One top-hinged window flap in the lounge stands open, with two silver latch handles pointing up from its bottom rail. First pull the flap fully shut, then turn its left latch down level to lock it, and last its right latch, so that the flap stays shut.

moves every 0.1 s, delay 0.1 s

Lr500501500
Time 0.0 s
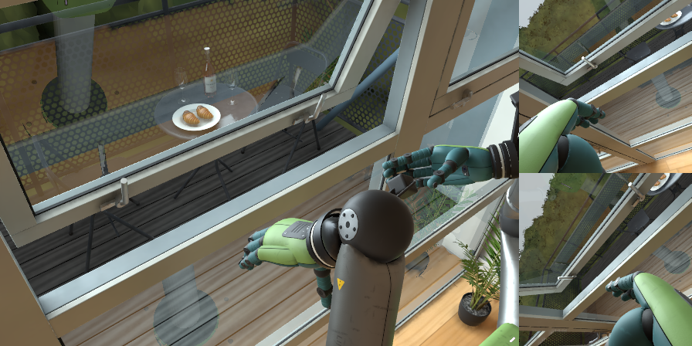C541 R564630398411509456464544582096t515488623i521606624m504606625r487607622l472604602e647688426 L511633346500600501574501433096t515512623i521394624m504394625r487393622l472396602e520651278

R500501504500501500500t500506501i500494501m500494500r500494500l500496502 L496501502501500500500t500494501i500506501m500506500r500506500l500504502
R499503509501502500500t500511501i500489501m500488500r500488500l500491504 L490503506503499499500t500489501i500511501m500512500r500512500l500509504
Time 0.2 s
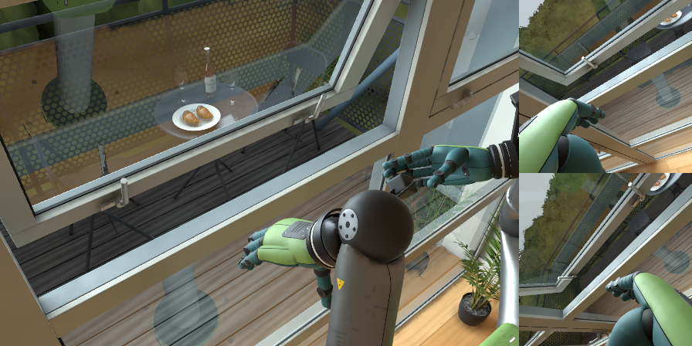C541 R564630398411509456464544582096t515488623i521605624m504606625r487606622l472604602e647688426 L511633346500600501574501433096t515512623i521395624m504394625r487394622l472396602e520651278

R498507519502504500500t500511501i500488501m500488500r500488500 L479507512506498498500t500488501i500512501m500512500r500512500
R498510530503507501500t500512500i500488500m500488500r500488500 L467510518510497497500t500487500i500512500m500512500r500512500
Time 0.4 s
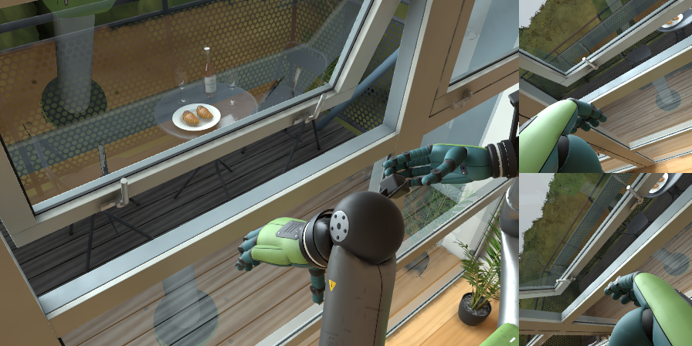C541 R563631400410510458466543584085t515496624i521596626m504597625r488597622l472598605e647689426 L508634348501600504575502433085t515503624i521404626m504403625r487403622l472402605e519652278

R497512536504508501500t500512500i500489500m500488500r500488500l501495503 L459512522513496497500t500488500i500511500m500512500r500512500l501505503e473512492
R496514539505509501500t500502500i500501500m500499500r500495500l501493503 L456514524514496497500t500496500i500501500m500501500r500505500l501507503e473514491
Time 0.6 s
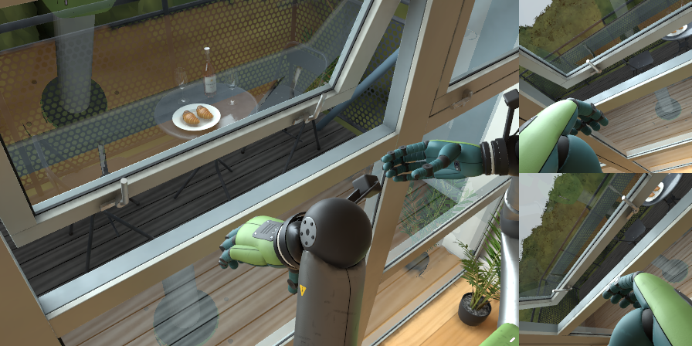C541 R563634410407510465472540587067t515505624i521587626m504588625r488588622l472595607e650693428 L498637354504599515577507437066t515494624i521413626m504412625r488412622l472405607e511656276

R496514540505510501500t500511500i500496500m500497500r500495500l500490502 L457514524515496496500t500486500i500506500m500504500r500505500l500510502e473515492
R497514540504511501500t500502500i500497500m500497500l500494501 L457514525516495496500t500497500i500504500m500504500l500507501e471518494
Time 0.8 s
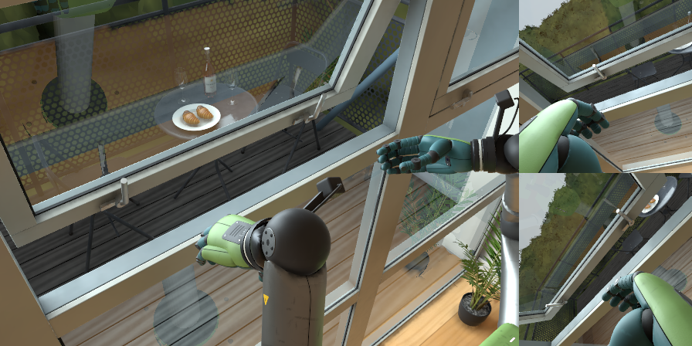C541 R562636417405511470476537590067t515506625i521588626m504588625r488586622l473590609e651695428 L491639358505597523578510439065t515492624i521413626m504412625r488414622l473410609e508657275

R496513539504511501500t500503500i500497500m500495500l500497500 L457514524516495496500t500490500i500506500m500505500e468522498
R496513539505511501500t500503500i500499500m500499500 L458514524517495496500t500503500i500501500m500502500
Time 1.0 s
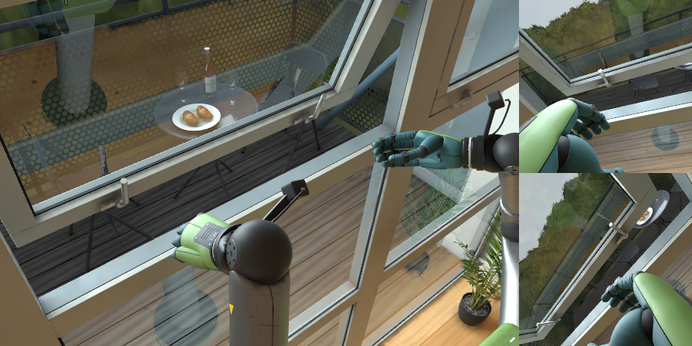C541 R561639426403511479483534593058t515511625i521584626m504585625r488584622l472586609e653698430 L481642364507593535581515443054t515486625i521418626m504416625r488416622l472415609e501661274

R495513540506511501500t501515498i500493499m500497499 L459514524517495496500m500501500
R495513539506512501500t500500499i500498500m500499500 L462513523517495496500
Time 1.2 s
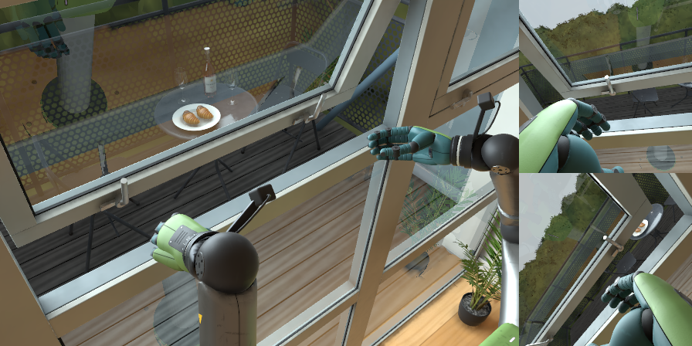C541 R560643438401511489493528596052t515516624i521582625m504584625r488583622l473585609e654702431 L470645371509586550584520450054t515487625i521418626m504417625r488417622l473415609e492668273

R495513539505513501500t500495500m500499500 L465513522517494496500
R494513538506513502500e503507502 L467512522517494496500e483517496
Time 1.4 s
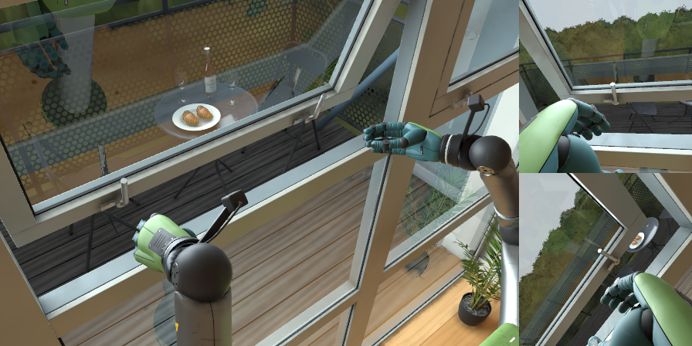C541 R559645445401511497500525597050t515517624i521581625m504583625r488583622l473585609e655703431 L464647376509581558586522455055t515488625i521418626m504417625r488417622l473415609e489670273

R494512537506513502500 L469511521517495496500e486516496
R494512536506514501500 L471511520517495495500e486516497
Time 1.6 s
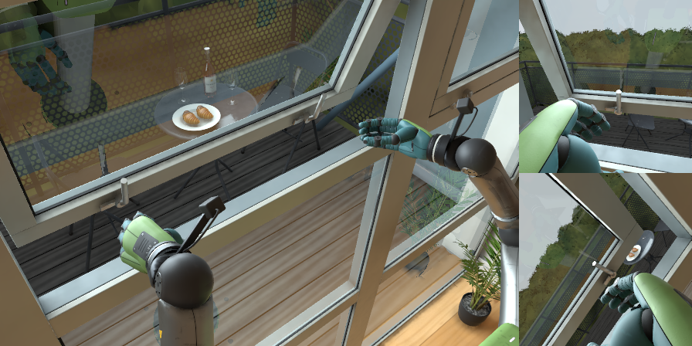C541 R558648453401510507509521597056t515512624i521582626m504583625r488583622l473585609e655705432 L457649381509573568589525461056t515488625i521418626m504417625r488417622l473415609e486674272

R493512534506515501500 L473511519518495495500e487516497
R492510530507514502500 L476510518518495496500e489514498
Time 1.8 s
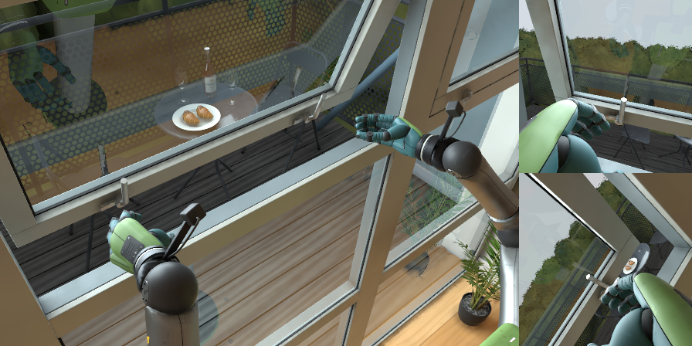C541 R556651462402509518519516597056t515511624i521582626m504583625r488583622l473585609e655706432 L450651386509563577591526468056t515488625i521418626m504417625r488417622l473415609e483678272

R493508528507514502500 L478509517518495496500e491512499
R492508526506514501500 L480508517517494495500
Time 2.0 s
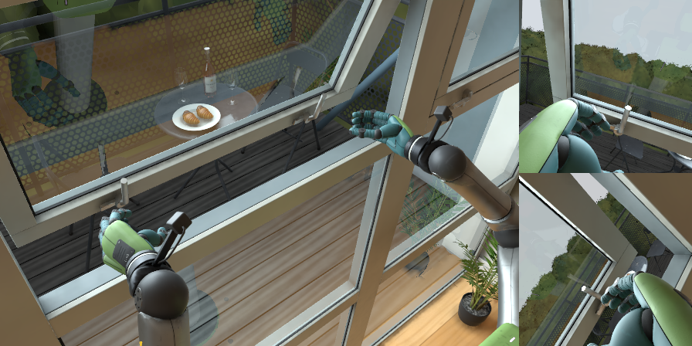C541 R554653470405506531532510594056t515511624i521582626m504583625r488583622l473585609e653707433 L444653391508548587593527477056t515488625i521418626m504417625r488417622l473415609e479682272

R492507523506514501500 L483507515517494495500
R493506522506515502500 L486507514518494496500
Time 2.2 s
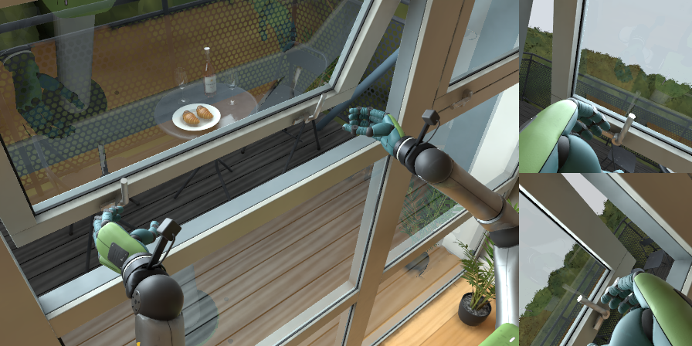C541 R553654475408504539539507592056t515511624i521582626m504583625r488583622l473585609e651707434 L441654394506540592595526483056t515488625i521418626m504417625r488417622l473415609e479683272

R492505518506514502500 L489506514517495496500
R491504515507514502500 L491506514517495495500
